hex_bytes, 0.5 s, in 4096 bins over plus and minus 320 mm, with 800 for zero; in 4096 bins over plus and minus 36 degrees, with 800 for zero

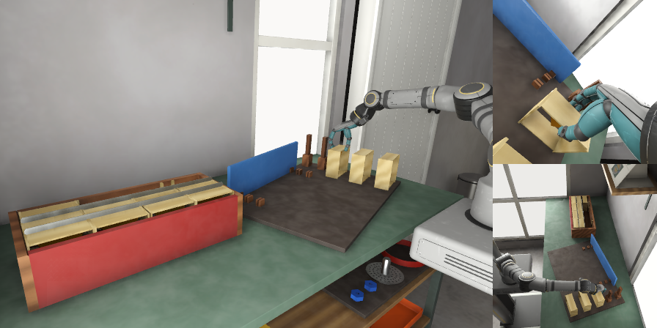R 366 305 1221, -1 100 0, -81 -1 59, 39, tips 13 13 105, 20 64 106, 5 64 105. Base. Camera 428, 1 30 95, 100 -2 0

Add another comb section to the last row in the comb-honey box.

80580471A800800800B4E8058097FE8017F37FA8017F4800800800800
